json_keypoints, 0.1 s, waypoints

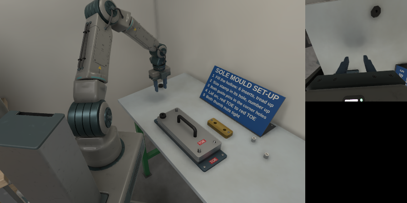R 571 -135 100, -1 0 -100, 66 -75 0, 45. Base. Camera -366 -315 711, 78 20 -59, 18 -98 -9
{"arm": {"points": [571.4, -134.9, 220.4, 549.3, -110.4, 100.5, 592.1, -159.6, 100.3]}, "base": [0.0, 0.0, 0.000]}

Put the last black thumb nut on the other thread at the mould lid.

{"arm": {"points": [626.4, -124.2, 220.2, 598.2, -107.3, 100.3, 653.9, -141.3, 100.2]}, "base": [0.1, 0.0, 0.001]}
